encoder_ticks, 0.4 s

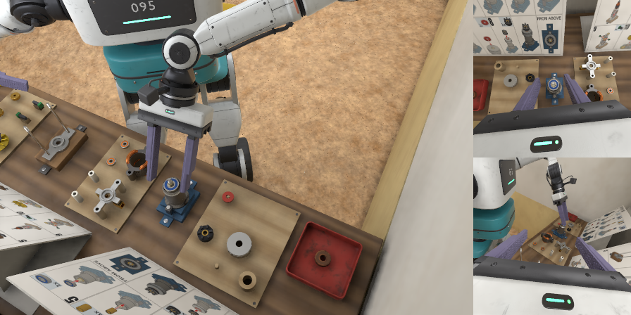R joints -21 59 53 118 -42 91 -57, 304 -285 223, 20 91 -36, 98 -17 11, 128. L joints 121 26 -110 122 -102 56 73, 454 0 119, 48 -29 -83, -50 -87 2, 63. Torso joints 255. Camera 842 119 788, -53 3 -85, 14 99 -6
1807,2723,2654,3396,1572,3079,1399,128,3423,2346,796,3435,884,2687,2880,63,255

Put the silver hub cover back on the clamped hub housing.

1807,2722,2655,3396,1572,3079,1398,128,3404,2363,822,3274,1089,2762,2901,63,255
